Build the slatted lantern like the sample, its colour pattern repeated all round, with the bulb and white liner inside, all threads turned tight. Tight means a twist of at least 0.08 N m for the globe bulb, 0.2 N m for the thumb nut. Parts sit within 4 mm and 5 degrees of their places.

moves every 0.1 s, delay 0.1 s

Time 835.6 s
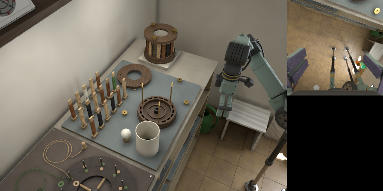C546 R575694427500600500519500598120e615676496

hold
R500498500
R500494500e500494500
R500491500e500491500
R500493500e500492501
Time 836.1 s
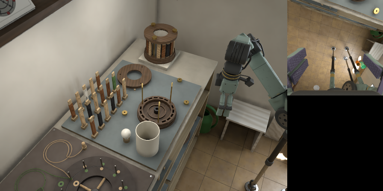C546 R575692427500600500519500598120e615676496

hold
hold
hold
R500500500
hold
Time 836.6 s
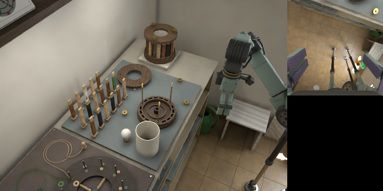C546 R575691427500600500519500598120e615674496

B501501499
B502504496
B505508493
B508512490
B510515486
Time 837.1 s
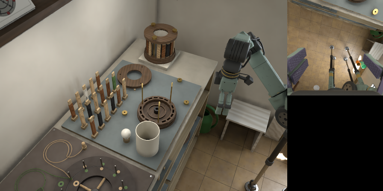C546 R574691427500600500520500598120e614674496

B512519482
B515523479
B517526477
B519529474
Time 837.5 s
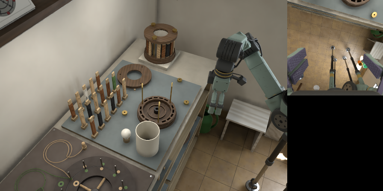C546 R567691428500600500525500597120e611674494

B520532471
B523535468
B525537466
B527539464
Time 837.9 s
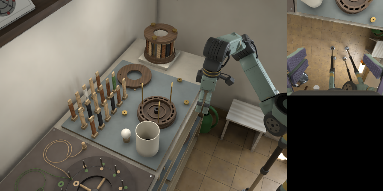C546 R556691429500600500533500594120e606674492

B527541462
B528542461
B529544460
B531546458
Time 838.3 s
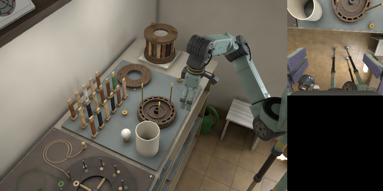C546 R543691433500600500543500590120e599674490

B531546458
B532546457
B531545458
B531546458
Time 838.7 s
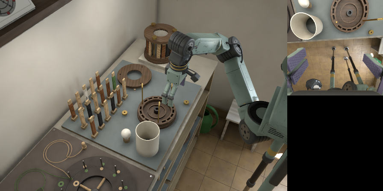C546 R528691438500600500554500584120e591674488

B531547458
B530545459
B530544459
B529542461
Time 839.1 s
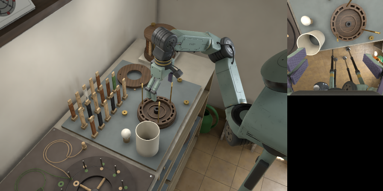C546 R514691445500600500564500577120e583674487

B527541462
B526539464
B524537466
B523534469
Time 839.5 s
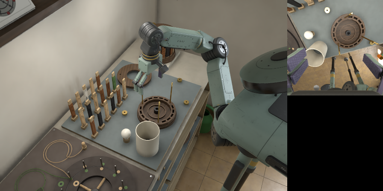C546 R503691453500600500571500570120e576674487

B520531472
B519528475
B516524478
B514521480
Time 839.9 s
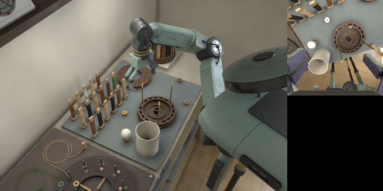C546 R495691459500600500577500564120e570674488

B511518483
B509515487
B507511490
B505507494
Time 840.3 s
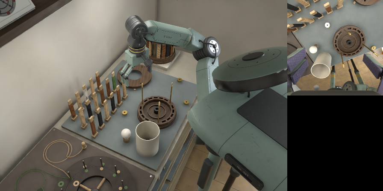C546 R491691463500600500580500561120e567674489

hold
hold
hold
R498506493500500500460
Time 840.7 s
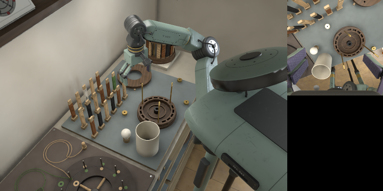C546 R490691464500600500580500560120e566674489

R494514485500500500460
R490523474500499500460
R487530467500499500460
R485536460500499500460e480505503
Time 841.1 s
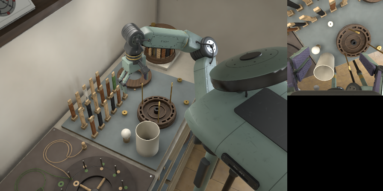C546 R488698457500600500579500561104e564674489

R484539456499499500465e469513506
R484540454499499500500e465513505
R484540455e458519505
R486538461500499501500e462518503
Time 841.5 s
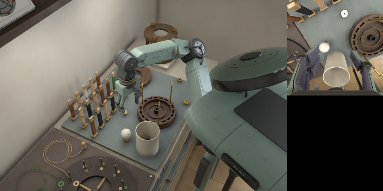C546 R481714439501600500579499561068e552678491

R488538468e470514501
R493532481499499500500e484508500
R497523491
R499512498
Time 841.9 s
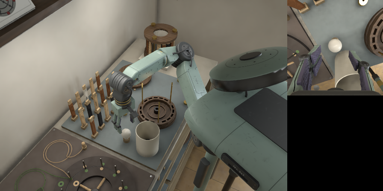C546 R477728428501600500578499562065e540683491

R500505500
hold
hold
hold
hold
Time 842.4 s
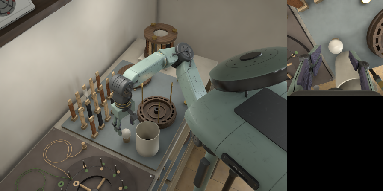C546 R477730428500600500578500563065e540684491

R499499501
hold
hold
hold
R501507500
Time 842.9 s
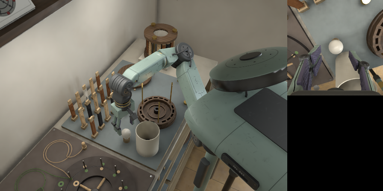C546 R477730428500600500578500563065e540684491

R502514501
R502522501
R501526500
R500524500
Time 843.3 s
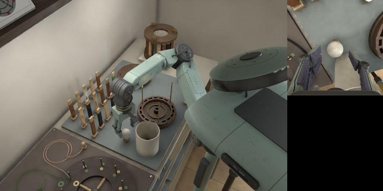C546 R478737428500600500578500563065e540686493

R500517500
R500508500
R501503500
hold
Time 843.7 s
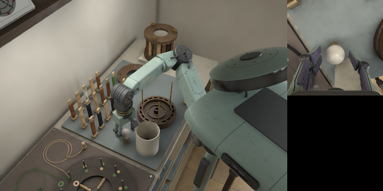C546 R478743428500600500578500563065e539689494

R500500500
R500500500500500501476
hold
hold
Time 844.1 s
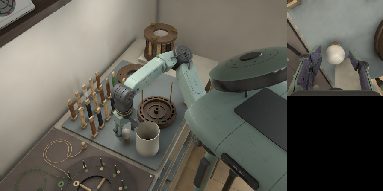C546 R478743428500600500578500563063e539689494

hold
hold
hold
R500498500
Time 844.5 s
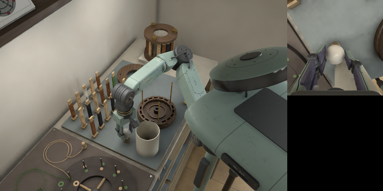C546 R478743428500600500578501563043e540689494

R500490501
R501480505501499500500
R506475515501492500500
R512475528500483500500
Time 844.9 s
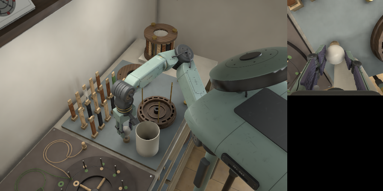C546 R478737429499600500577500564043e540688494

R518477541500474499500
R523479551500468499500e544511511
R532482553501465499500e558502506
R540485550501464500500e566499501
